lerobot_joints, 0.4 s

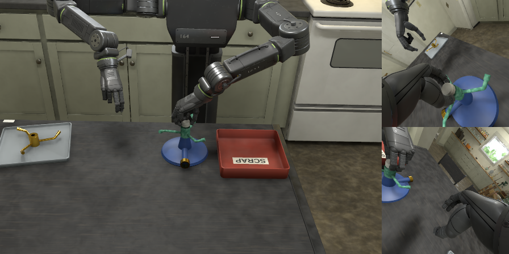R joints 115 76 -123 122 -111 47 -143, 483 -279 939, 0 0 -100, 95 31 0, 46, tips 13 10 104, 20 68 105, 5 69 105, -8 34 55, -17 33 50. L joints 91 19 -106 88 112 -43 -36, 486 -57 877, 0 2 -100, 5 100 2, 26, tips 13 -20 104, 20 -59 105, 5 -59 105, -9 -34 55, -18 -33 50. Torso joints 680. Base. Camera 1593 -93 1608, -83 4 -56, 2 100 4
{"right_j1.pos": 115.4, "right_j2.pos": 75.6, "right_j3.pos": -123.2, "right_j4.pos": 122.1, "right_j5.pos": -111.2, "right_j6.pos": 47.5, "right_j7.pos": -143.1, "right_grip.pos": 57, "right_thumb_x.pos": 12.9, "right_thumb_y.pos": 10.1, "right_thumb_z.pos": 104.4, "right_index_x.pos": 19.6, "right_index_y.pos": 68.1, "right_index_z.pos": 105.4, "right_middle_x.pos": 5.4, "right_middle_y.pos": 68.8, "right_middle_z.pos": 104.9, "right_ring_x.pos": -8.2, "right_ring_y.pos": 33.8, "right_ring_z.pos": 55.5, "right_little_x.pos": -17.5, "right_little_y.pos": 33.2, "right_little_z.pos": 49.9, "left_j1.pos": 90.7, "left_j2.pos": 19.2, "left_j3.pos": -106.1, "left_j4.pos": 87.7, "left_j5.pos": 112.3, "left_j6.pos": -42.8, "left_j7.pos": -36.3, "left_grip.pos": 33, "left_thumb_x.pos": 12.7, "left_thumb_y.pos": -20.4, "left_thumb_z.pos": 104.3, "left_index_x.pos": 20.0, "left_index_y.pos": -59.5, "left_index_z.pos": 105.1, "left_middle_x.pos": 5.3, "left_middle_y.pos": -59.1, "left_middle_z.pos": 105.0, "left_ring_x.pos": -8.6, "left_ring_y.pos": -34.0, "left_ring_z.pos": 55.3, "left_little_x.pos": -17.8, "left_little_y.pos": -32.7, "left_little_z.pos": 50.0, "t1.pos": 680.5, "forward.pos": 0.0, "left.pos": 0.0, "turn_left.pos": 0.0}

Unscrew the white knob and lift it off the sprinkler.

{"right_j1.pos": 115.4, "right_j2.pos": 75.6, "right_j3.pos": -123.2, "right_j4.pos": 122.3, "right_j5.pos": -111.3, "right_j6.pos": 47.6, "right_j7.pos": -143.0, "right_grip.pos": 57, "right_thumb_x.pos": 13.0, "right_thumb_y.pos": 9.9, "right_thumb_z.pos": 104.4, "right_index_x.pos": 19.6, "right_index_y.pos": 67.5, "right_index_z.pos": 105.5, "right_middle_x.pos": 5.4, "right_middle_y.pos": 68.9, "right_middle_z.pos": 104.9, "right_ring_x.pos": -8.2, "right_ring_y.pos": 33.9, "right_ring_z.pos": 56.0, "right_little_x.pos": -17.2, "right_little_y.pos": 33.3, "right_little_z.pos": 50.0, "left_j1.pos": 84.5, "left_j2.pos": 15.9, "left_j3.pos": -97.4, "left_j4.pos": 77.4, "left_j5.pos": 119.6, "left_j6.pos": -59.3, "left_j7.pos": -62.8, "left_grip.pos": 10, "left_thumb_x.pos": 12.8, "left_thumb_y.pos": -28.6, "left_thumb_z.pos": 102.4, "left_index_x.pos": 19.1, "left_index_y.pos": -55.1, "left_index_z.pos": 104.2, "left_middle_x.pos": 5.2, "left_middle_y.pos": -54.8, "left_middle_z.pos": 104.2, "left_ring_x.pos": -8.7, "left_ring_y.pos": -34.1, "left_ring_z.pos": 53.5, "left_little_x.pos": -17.8, "left_little_y.pos": -32.7, "left_little_z.pos": 49.2, "t1.pos": 680.5, "forward.pos": 0.0, "left.pos": 0.0, "turn_left.pos": 0.0}
